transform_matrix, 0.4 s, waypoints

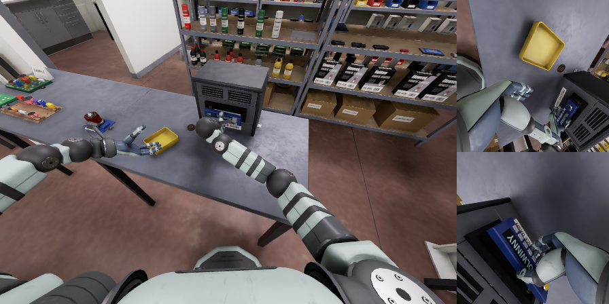R 663 7 130, 98 -21 -1, -2 -2 -100, 38, tips 12 14 104, 18 65 105, 4 65 106, -11 62 102. L 533 275 158, 57 -81 13, -7 11 99, 81, tips 12 10 103, 18 -89 104, 3 -90 105, -11 -90 102. Base. Camera 130 0 571, 61 -2 -79, -4 -100 0
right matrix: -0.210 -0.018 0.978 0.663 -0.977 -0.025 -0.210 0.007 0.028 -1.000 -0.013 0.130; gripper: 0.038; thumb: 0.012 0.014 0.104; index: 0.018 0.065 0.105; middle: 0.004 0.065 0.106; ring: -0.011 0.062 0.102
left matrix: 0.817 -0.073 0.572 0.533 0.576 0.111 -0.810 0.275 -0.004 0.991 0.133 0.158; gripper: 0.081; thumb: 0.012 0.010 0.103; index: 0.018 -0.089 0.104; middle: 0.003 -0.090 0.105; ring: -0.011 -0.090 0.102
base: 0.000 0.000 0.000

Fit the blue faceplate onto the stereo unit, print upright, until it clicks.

right matrix: -0.184 -0.023 0.983 0.668 -0.983 -0.018 -0.185 0.005 0.022 -1.000 -0.019 0.131; gripper: 0.024; thumb: 0.016 0.053 0.089; index: 0.017 0.041 0.098; middle: 0.004 0.051 0.101; ring: -0.011 0.057 0.101
left matrix: 0.817 -0.073 0.572 0.533 0.576 0.111 -0.810 0.275 -0.004 0.991 0.133 0.159; index: 0.018 -0.089 0.105; middle: 0.003 -0.089 0.105; ring: -0.010 -0.090 0.102
